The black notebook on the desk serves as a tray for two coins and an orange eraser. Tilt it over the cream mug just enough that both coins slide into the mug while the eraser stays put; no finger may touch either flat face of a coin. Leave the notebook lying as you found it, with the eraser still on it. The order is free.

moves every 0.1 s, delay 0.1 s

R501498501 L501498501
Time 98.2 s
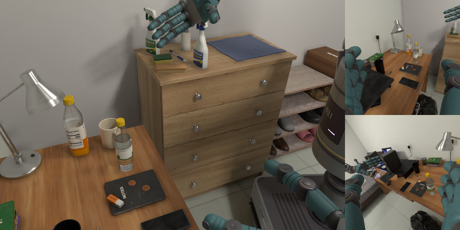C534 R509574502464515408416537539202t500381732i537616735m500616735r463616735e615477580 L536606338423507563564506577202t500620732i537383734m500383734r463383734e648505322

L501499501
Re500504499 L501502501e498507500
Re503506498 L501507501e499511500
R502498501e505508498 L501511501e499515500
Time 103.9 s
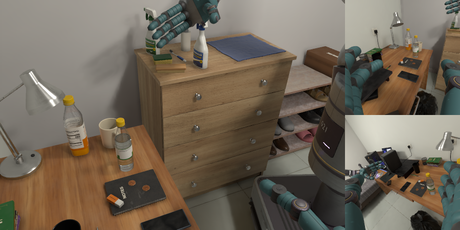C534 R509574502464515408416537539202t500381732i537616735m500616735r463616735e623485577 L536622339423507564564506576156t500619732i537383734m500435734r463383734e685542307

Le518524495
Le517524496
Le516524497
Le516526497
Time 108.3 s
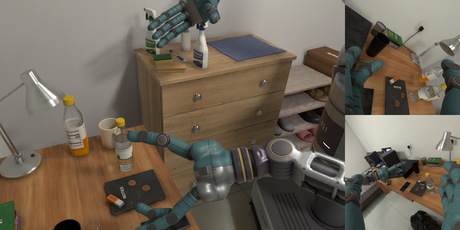C534 R509574502463515408416537540202t500381732i537616735m500616735r463616735e623485577 L478635378403525501482430570156t500619732i537383735m500435734r463383734e655603311

L462506517512487492500
L462507516511487492500
L463507515511487492500e444505534
L463506513511487492500e448505536
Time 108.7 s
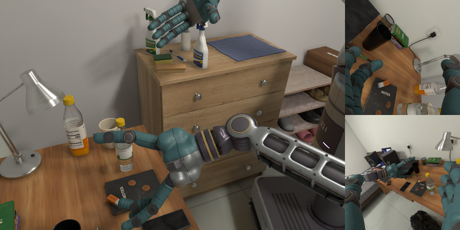C534 R509574502463515408416537540202t500381732i537616735m500616735r463616735e624485577 L461639384408537489462423551156t500619732i537383735m500435734r463383735e630605322

L464507513511488492500e450504538
L465507512511488493500
L467509511512487493500
L468509509512487493500
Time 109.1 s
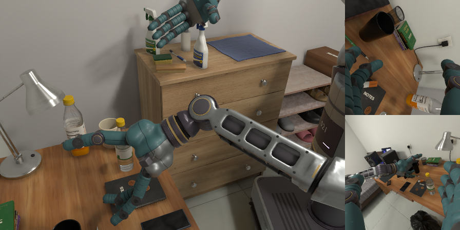C534 R509574503463515408416537540202t500381732i537616735m500616735r463616735e624485577 L445643389416551481446421528156t500619732i537383735m500435734r463383734e610606337

L469510508511487492500
L471511507511487493500
L474511507511488493500e467498545
L477513505511488493500
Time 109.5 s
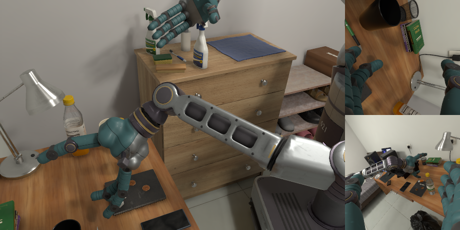C534 R509574503463515408416537540202t500381732i537616735m500616735r463616735e624485577 L432649391427564476433425502156t500619732i537383735m500435734r463383735e593604354

L480514503511488494500
L484514502510489495500
L489514501508491496500
L493512501506493497500
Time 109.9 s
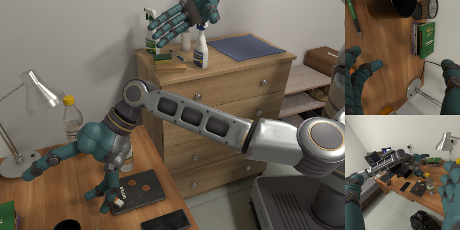C534 R509574503463515408416537540202t500381732i537616735m500616735r463616735e624485577 L424657392439576476427435479156t500619732i537383735m500435734r463383735e582601371

L497508500504495498500
L499504500502497500500
hold
L501498500500500500500
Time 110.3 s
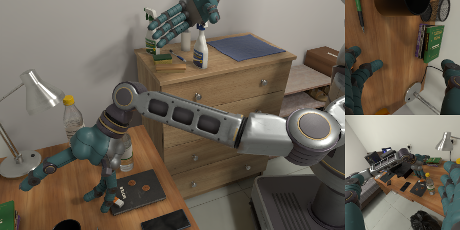C534 R509574503464515408416537539202t500381732i537616735m500616735r463616735e624485577 L422661393443579476427438470156t500619732i537383735m500435734r463383735e578600379

hold
hold
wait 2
L501498498
L501498497
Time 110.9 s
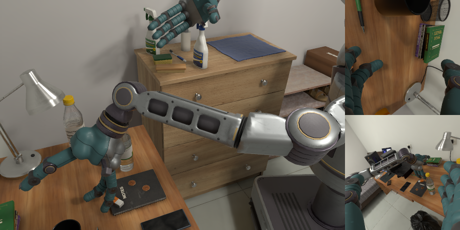C534 R509574503464515408416537539202t500381732i537616735m500616735r463616735e624485577 L422661393443579476427438470156t500619732i537383735m500435734r463383735e578600379

hold
L501498499
R501498500
hold
L500499500
L499501501
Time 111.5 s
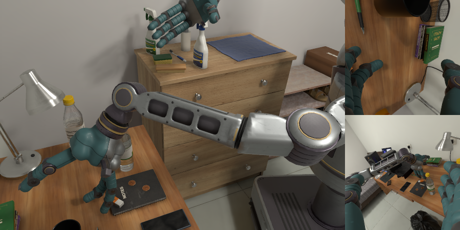C534 R509574503464515408416537539202t500381732i537616735m500616735r463616735e624485577 L422661392443579476427438470156t500619732i537383735m500435734r463383735e578600378

L498502501
L500503500
L501503500500500501500
L502503500
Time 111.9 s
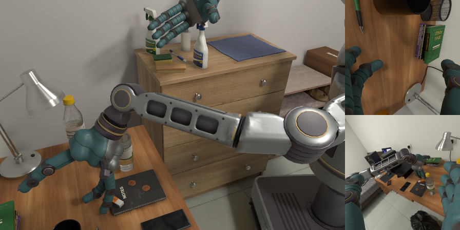C534 R509574503464515408416537539202t500381732i537616735m500616735r463616735e624485577 L421662392443579476427439470156t500619732i537383735m500435734r463383735e577600380

L501503500
L501503500
L501504500
L501498500
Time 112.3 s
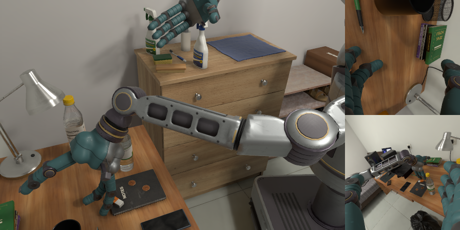C534 R509574503464515408416537539202t500381732i537616735m500616735r463616735e624485577 L421664393443579476427438470156t500619732i537383735m500435734r463384735e578601380

hold
hold
hold
hold
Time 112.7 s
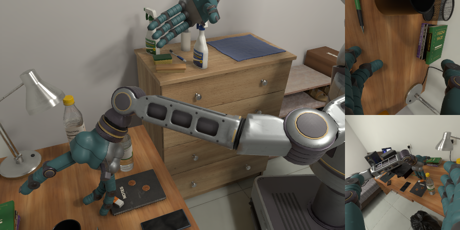C534 R509574503464515408416537539202t500381732i537616735m500616735r463616735e624485577 L421664393443579477427439470156t500619732i537384735m500435734r463384735e577601380

hold
L503498501
L506498502
L507498502
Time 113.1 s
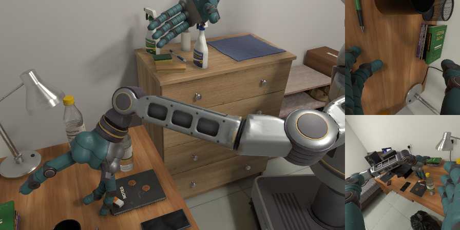C534 R509574503464515408416537539202t500381732i537616735m500616735r463616735e624485577 L421664393443579477427438470156t500619732i537384735m500435734r463384735e578601379

L508498502
L510498503
L512499504
L515499505
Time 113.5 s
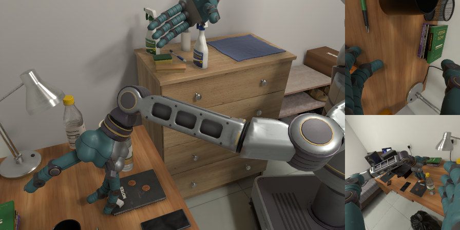C534 R509574503464515408416537539202t500381732i537616735m500616735r463616735e624485577 L424664394442578476428438470156t500619732i537384735m500435734r463384735e580602376

L519499508
L524499509
L527499511e509511489
L529499511e509512490
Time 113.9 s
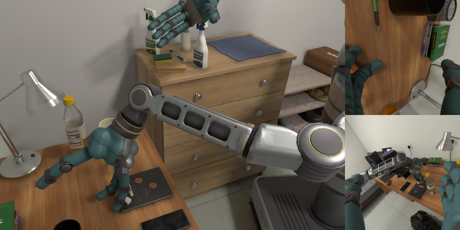C534 R509574503464515408416537539202t500381732i537616735m500616735r463616735e624485577 L432664397442578476428437471156t500619732i537384735m500435734r463384735e583605370

L529500511
L528500510
L525500509
L520500508
